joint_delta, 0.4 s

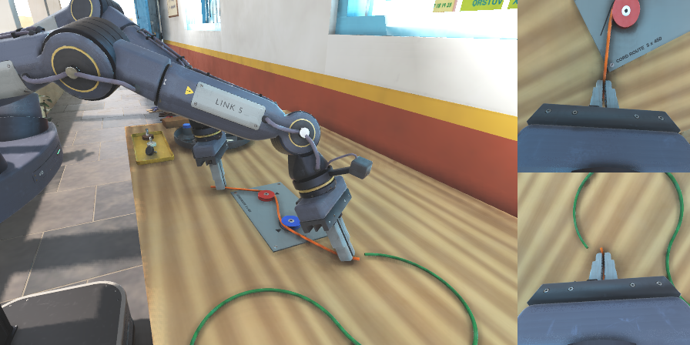R joints 16 74 -7 31 -35 46 49, 732 -469 19, 33 -35 -87, -77 -64 -4, 4. L joints -33 80 0 52 -24 51 21, 574 -157 20, 16 -7 -98, -44 -90 -1, 4. Torso joints 523. Camera 462 -816 367, 27 86 -43, 95 -30 1

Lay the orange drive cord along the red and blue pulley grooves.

R504530560454505456315496 L501500501500501503499496
